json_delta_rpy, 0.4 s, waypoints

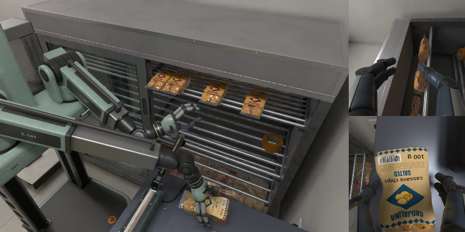R 772 85 29, 46 3 -89, 7 -100 0, 118, tips 0 -68 145, 12 67 147, -12 67 147. L 613 279 310, 68 68 25, 18 18 -97, 45, tips 0 32 145, 12 -31 147, -12 -30 147. Camera 865 -420 899, -35 69 -63, 89 45 0

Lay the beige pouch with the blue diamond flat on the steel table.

{"right": {"position": {"x": -28.7, "y": -1.4, "z": 69.4}, "thumb": {"thumb_x": 0.0, "thumb_y": 0.4, "thumb_z": 0.1}, "index": {"index_x": 0.0, "index_y": 1.0, "index_z": 0.0}, "middle": {"middle_x": 0.0, "middle_y": 0.6, "middle_z": 0.0}}, "left": {"position": {"x": -0.2, "y": 0.0, "z": 0.1}, "thumb": {"thumb_x": 0.0, "thumb_y": -0.3, "thumb_z": 0.0}, "index": {"index_x": 0.0, "index_y": -0.1, "index_z": -0.1}, "middle": {"middle_x": 0.0, "middle_y": -0.3, "middle_z": 0.0}}}
